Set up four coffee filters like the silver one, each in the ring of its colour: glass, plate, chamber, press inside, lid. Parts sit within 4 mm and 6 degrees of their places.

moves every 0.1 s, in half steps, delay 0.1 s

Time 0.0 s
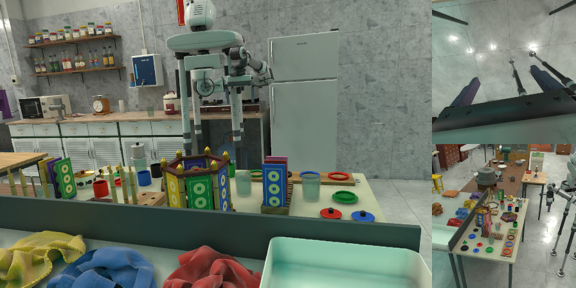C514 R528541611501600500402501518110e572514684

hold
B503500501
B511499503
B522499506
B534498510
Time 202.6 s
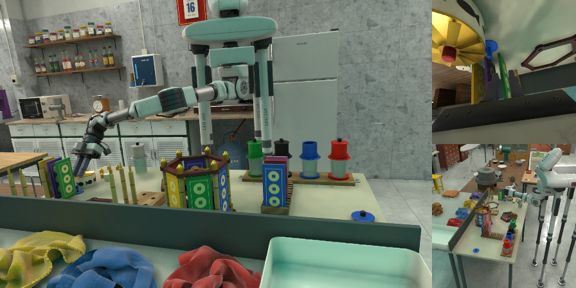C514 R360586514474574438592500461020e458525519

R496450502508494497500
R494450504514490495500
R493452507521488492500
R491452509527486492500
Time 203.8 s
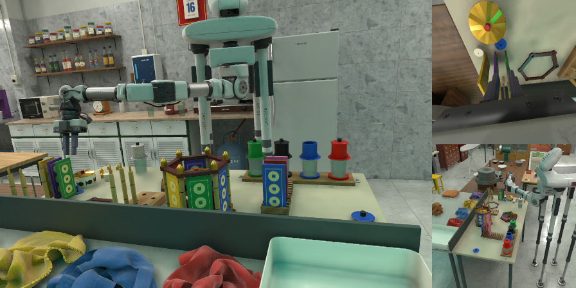C514 R356568519495595469599500483020e449517529

R500554498
R500554498
R500554500
R500554502
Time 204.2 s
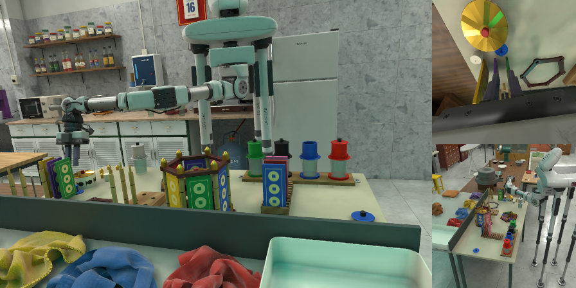C514 R356581519495595469599500483020e449524529

R500552500
R500548500
R500542500
R500526500
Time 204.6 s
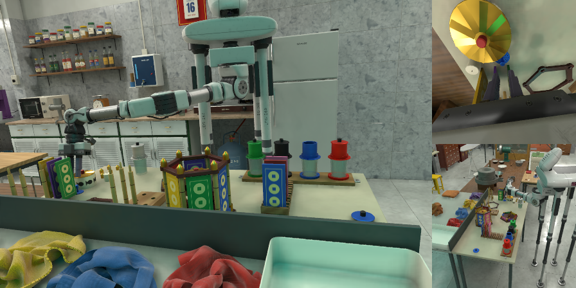C514 R356591519495595469599500483020e449528530

hold
R500500500
hold
R500502500
R500516500
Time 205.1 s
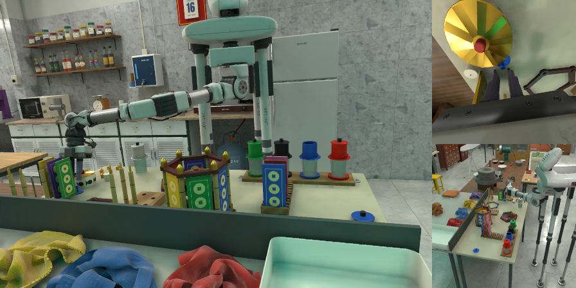C514 R356593519494595469599500483020e449529530

R500532502502500502488
R500538502
R500532500
R500518500
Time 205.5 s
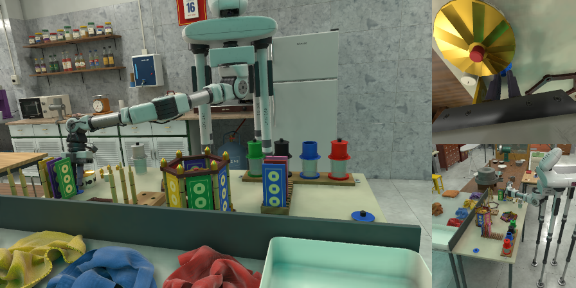C514 R356599519494595470599501484011e449532530

hold
hold
hold
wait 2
R502490500
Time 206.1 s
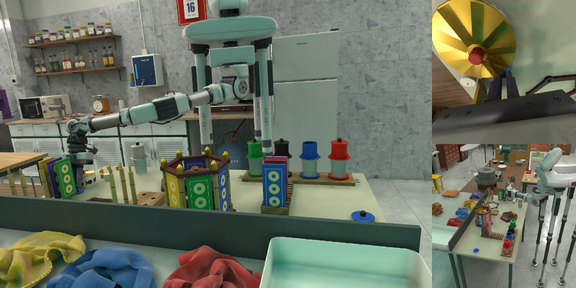C514 R356599519493595470599502483011e449533530

R502468500500500498500
R500448500
R500442500
R500444500
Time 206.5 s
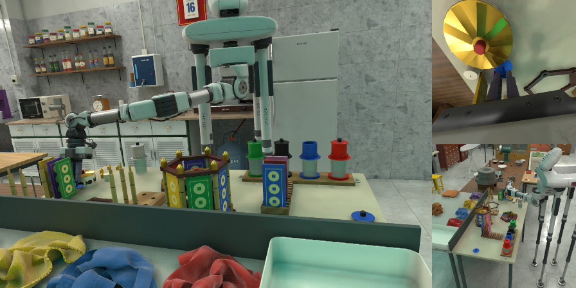C514 R356592519494595470599501483011e449530530

R500446500
R500446500
R500444500
R500444500
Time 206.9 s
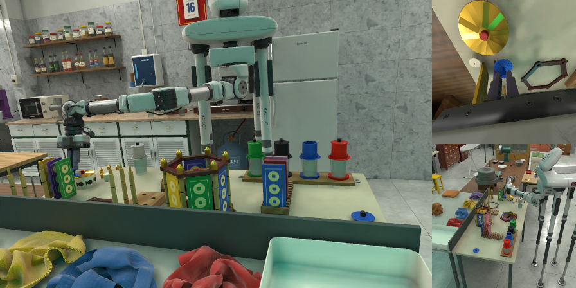C514 R356581519494595470599501483011e450524529

R500444500
R500444500
R500444500
R502446500
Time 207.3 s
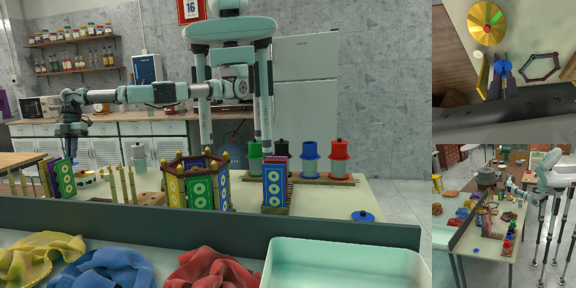C514 R356567519494595470599501483011e450516529

R504446498
R517448488
R536452479500498500500
R561468465500494500500
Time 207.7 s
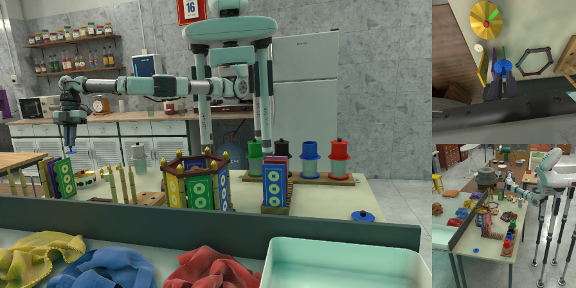C514 R360556517494595469599501484011e453511525

R582486455500492500500
R596498450502492498500
R602502449502494498500e591508432
R604502451500494500500
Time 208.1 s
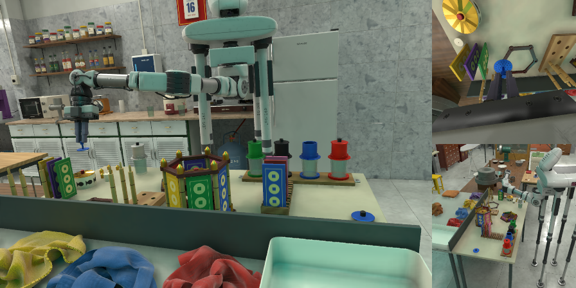C514 R379554507496595469599501489011e470510511

R605504455500492500500
R605504457502492498500
R607504459502492498500
R607502461500492498500
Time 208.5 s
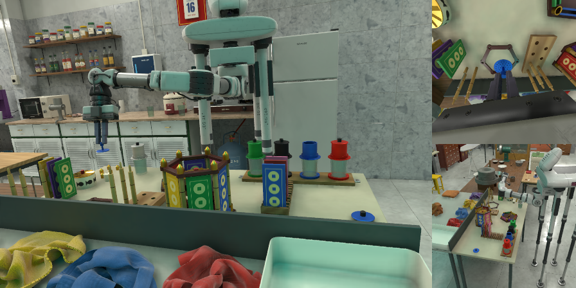C514 R401555497497595469600501494011e492511500

R607502465500492500500e606480477
R608504469502492500500e607472485
R610502471502492498500e608484491
R610502474500494498500e606502495
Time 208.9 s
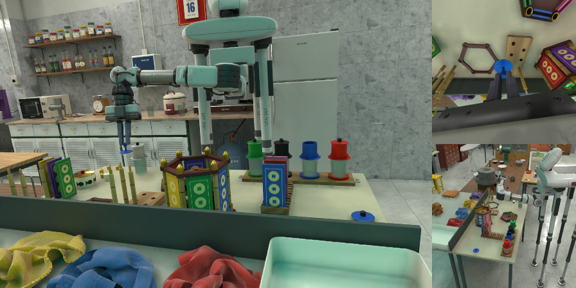C514 R421556491499595469600501499011e509508497

R610502476500494498500
R611502478500492500500
R613502482500492500500
R613502486500492498500
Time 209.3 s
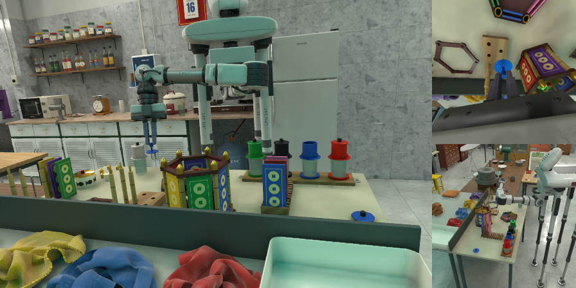C514 R445556486501595468600501504011e532508497

R611502488502492498500
R612502492502492500500
R614502494500492500500
R612502498500492498500e603512551
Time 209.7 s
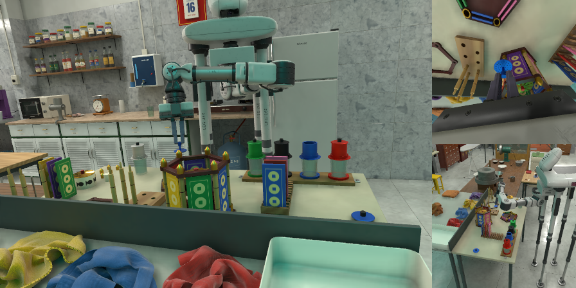C514 R469557483503595469600501510011e555509503

R613502502500492498500e597520558
R613502504500494500500e594518568
R613502508500494500500
R611502513502492500500
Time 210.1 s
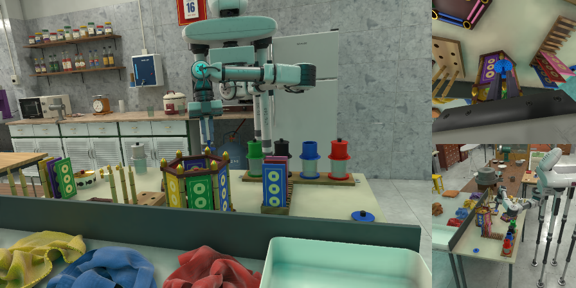C514 R493557484504595469599500515011e577512516

R612502515502492498500
R612502517500492498500
R610502521500492500500
R610502523500492500500
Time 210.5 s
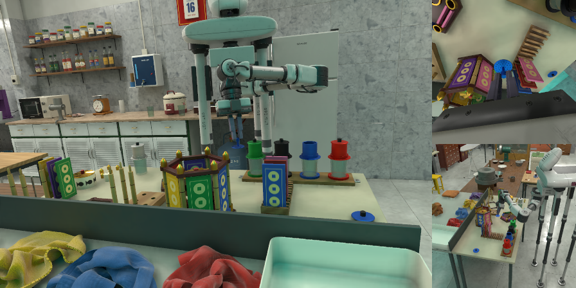C514 R520558487507595469598500521011e599516541

R609502525500492498500e552526610
R609502529500494498500
R609502533502494500500
R607502535502492500500
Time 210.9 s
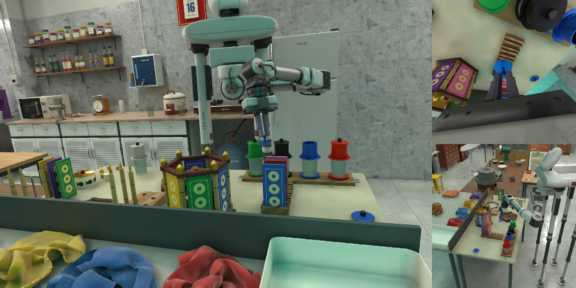C514 R544558493508595470597500526011e608521566

R606502537500492500500
R606504539500492498500
R604504541500492498500
R600504540500492500500
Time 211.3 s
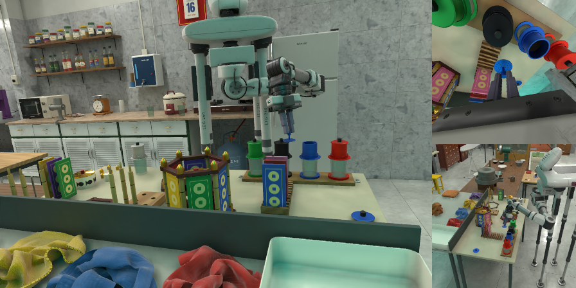C514 R564559501510595471595499531011e610525585

R590506538500494500500
R565512531
R540514519502496498500e493518535
R519510508
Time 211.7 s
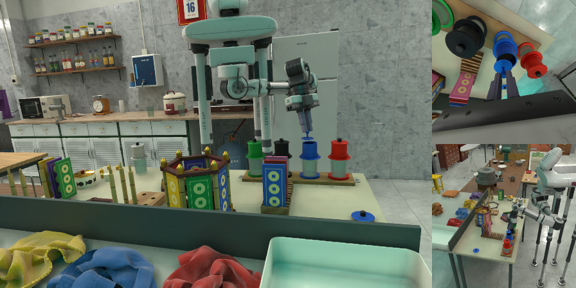C514 R581561508511595471594499535011e608530606

hold
R500500500500500500500
hold
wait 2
R498516500
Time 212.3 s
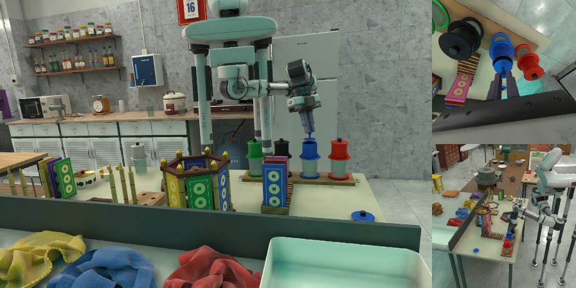C514 R582561508512595472594499535011e607530606

R498532500
R500540500
R500538500
R500536500
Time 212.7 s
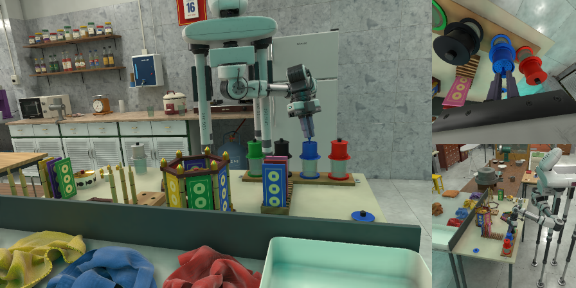C514 R581568508512595472594499535011e607534607

R500530500
R500518500
hold
hold
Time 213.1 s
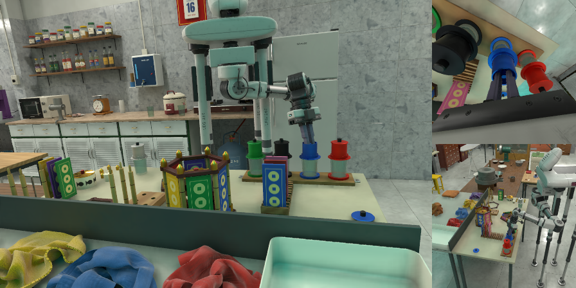C514 R582573508512595472594499535011e606536608

R500500500500500500510
R500500500500500500505
hold
hold
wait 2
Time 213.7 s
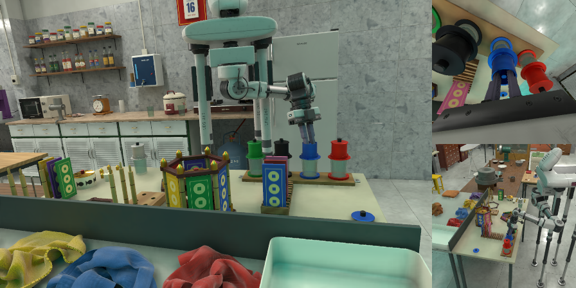C514 R581573508512595471594499535016e606536608

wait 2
R500482500
R500462498500500500517
R501458486502500502500
R503468468
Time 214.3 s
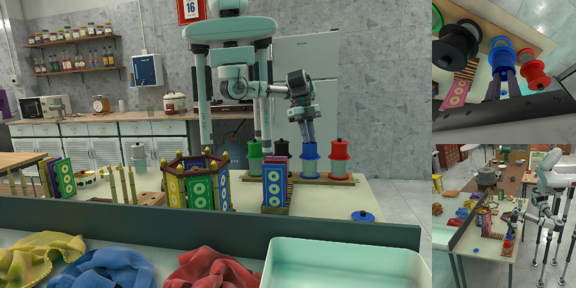C514 R581569508512595471594499535016e607534607

R509490441506500503500
R513510419508500503500
R514526406510500503500
R516534402510500503500
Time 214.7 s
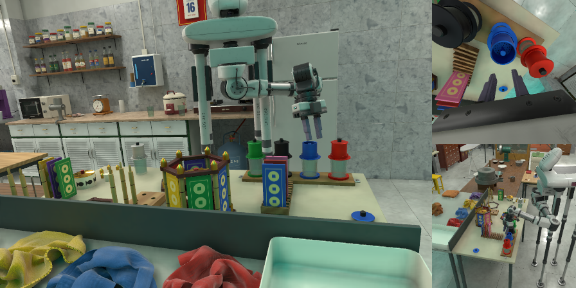C514 R583567494509597476594500535033e610530588

R516538402510500503500
R516542402510500503500
R516546402510500503500e481514397
R516546402508500503500
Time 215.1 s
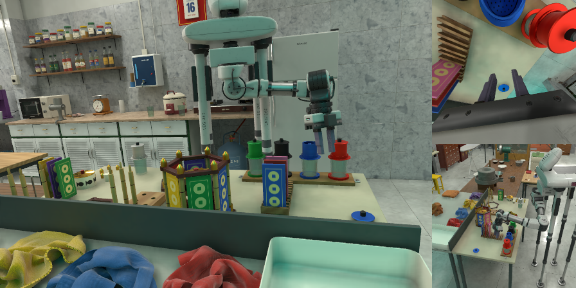C514 R586575473506599485594499535033e608530566

R516548404508500503500
R518548404508500503500
R516548402508500503500
R516548404508500503500
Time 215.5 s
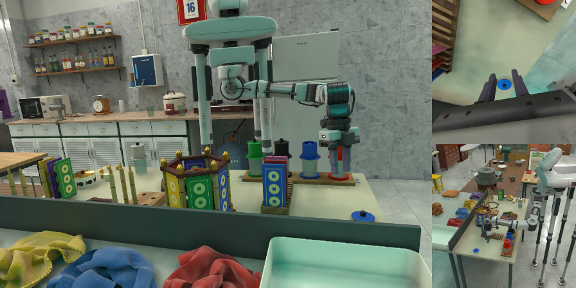C514 R590584453503600492594500535033e600532544

R516548408510500503500
R515546416508500501500
R511540439504500500500
R507532463502500500500
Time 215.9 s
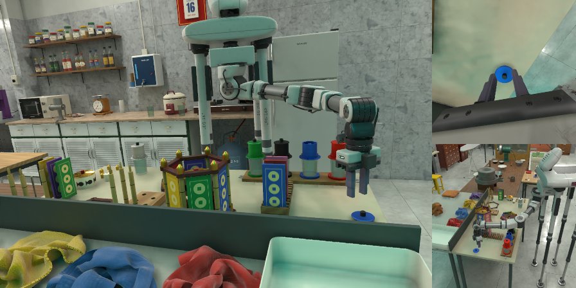C514 R592594434500600499594500535033e585533524

R505518484
hold
R502502500
hold
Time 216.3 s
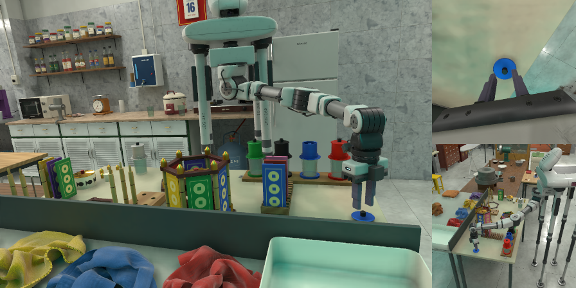C514 R592597431500600500594500535033e582533521

R502502500
R502506500
R502512500500502500500
R502518500
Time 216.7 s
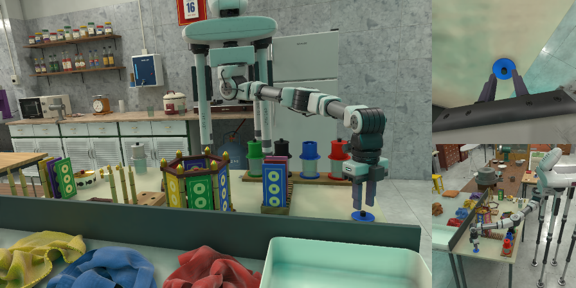C514 R593598431500600499594500535033e582534521

R502520500500500500476
R500522502
R500520502
R500514500
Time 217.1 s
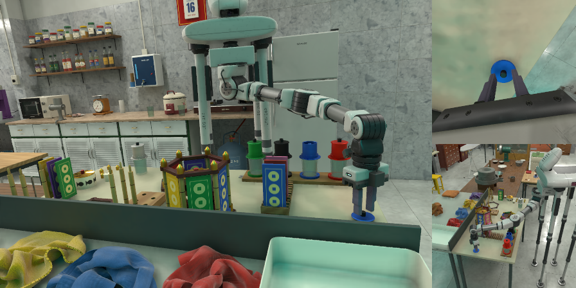C514 R593602431500600500594500535033e581536521

hold
hold
hold
hold
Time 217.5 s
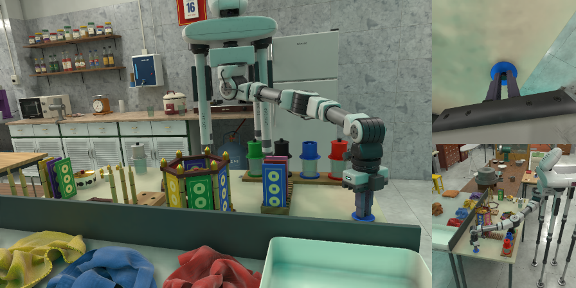C514 R593604431500600499594500535013e581536521

R500500500500500500496
R500500500500500500504
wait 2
R500478500
R500452502
R499424510
R498408520
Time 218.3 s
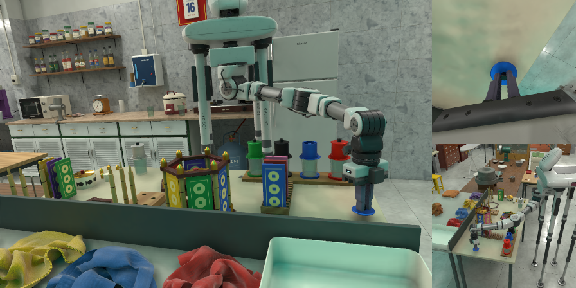C514 R593597431500600499594500535013e582534521

R493402537
R490406553
R490420571
R487434585e552486574
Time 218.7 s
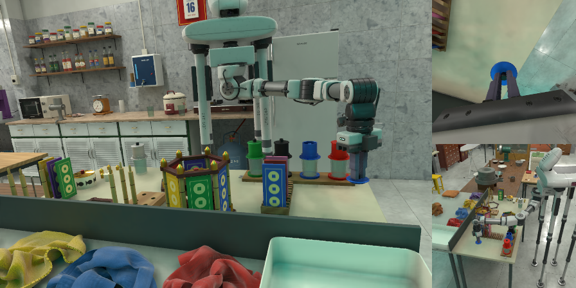C514 R592577440501600499594500535013e591526530

R484450596
R483462602
R483474606
R483482610e538478595
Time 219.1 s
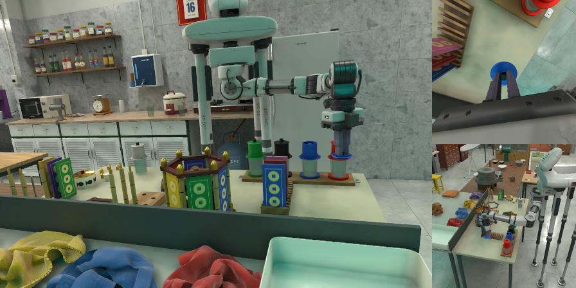C514 R588566464501600499594499535013e604523552

R481488610e531476600
R482492612e525488600
R481494610e518496597
R483494608e511468599
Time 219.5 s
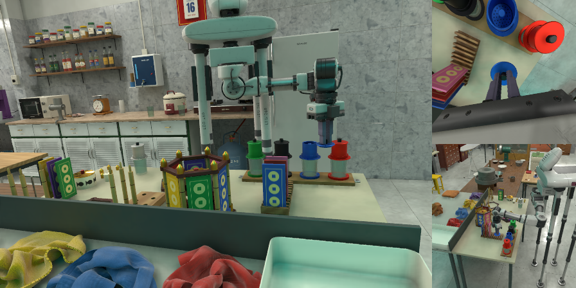C514 R585565484501600499594499535013e609520568

R485494604e504466598
R484498596e500488588
R488504567
R493512541
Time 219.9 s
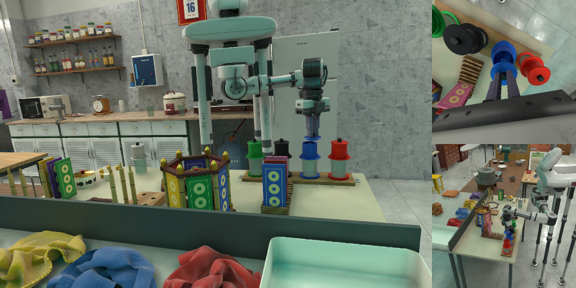C514 R582564505501600499594499535013e610516589

R496510518
hold
hold
hold
R500512500
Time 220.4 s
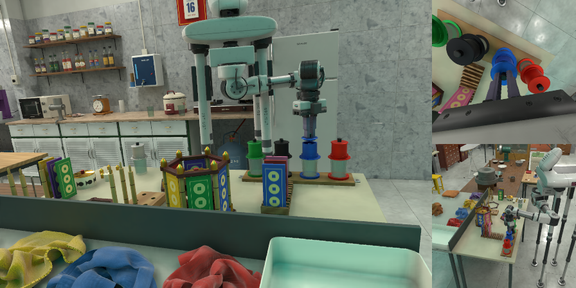C514 R581565509501600500594499535013e610517594

R500522500
R502524500
R502518500
R500510500
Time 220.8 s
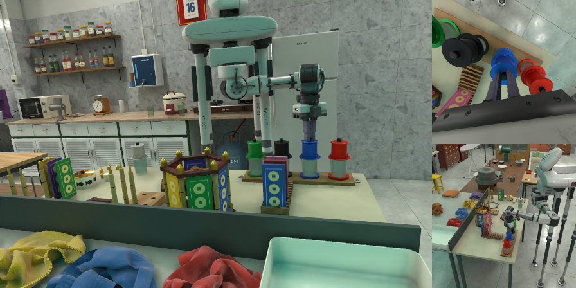C514 R581569509501600500594499535013e610519594

hold
hold
R500502500500500500512
hold
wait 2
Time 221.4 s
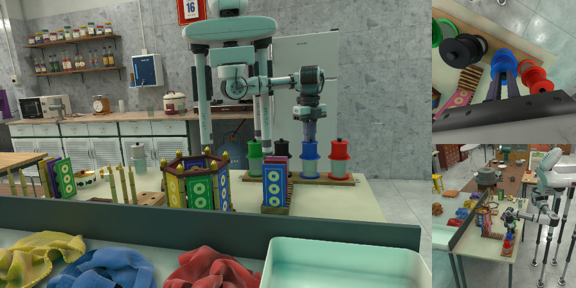C514 R581570509501600500594499535013e610519595

hold
hold
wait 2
R500484500
R500466500500500500540
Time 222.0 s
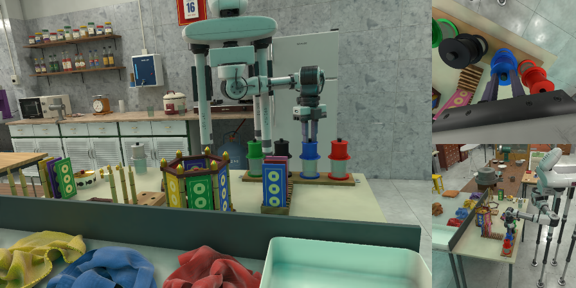C514 R581570509501600500594499535025e610518595

R500444500500500500540
R500430500502500500540
R500422500502500500540
R500422500500500500533e490430501
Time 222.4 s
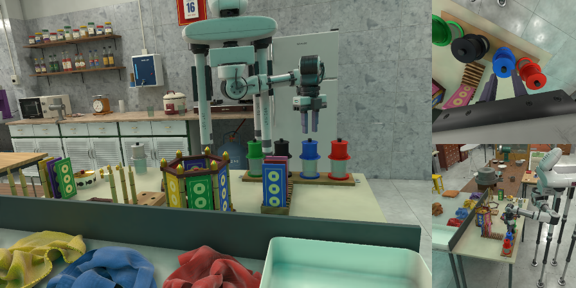C514 R581559509501600500594499535037e610513594

R500434500e488432505
R500452500
R500476500
hold
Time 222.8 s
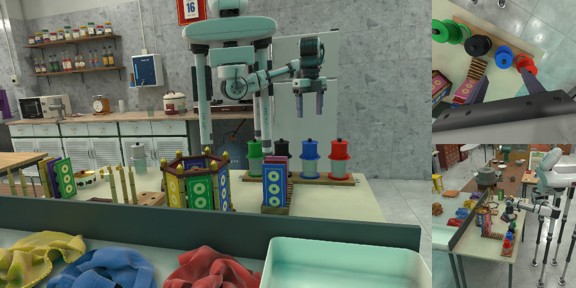C514 R581545509501600500594499535070e608501594

hold
hold
hold
hold
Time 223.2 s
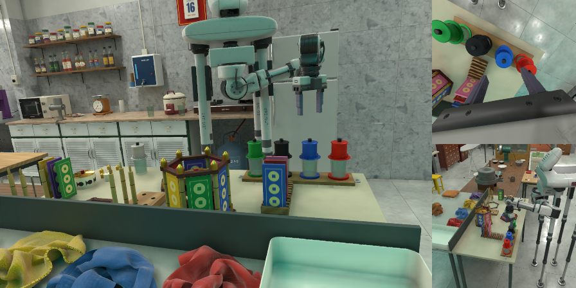C514 R581544509501600500594499535070e608501594

hold
hold
hold
hold
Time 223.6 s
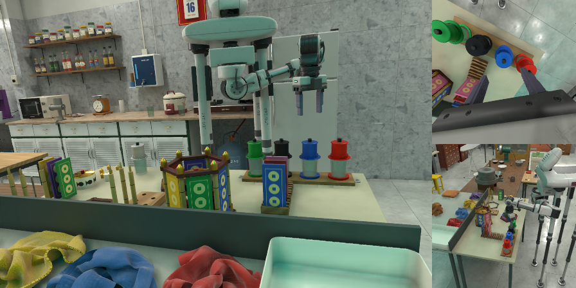C514 R581544509501600500594499535070e608501594

done
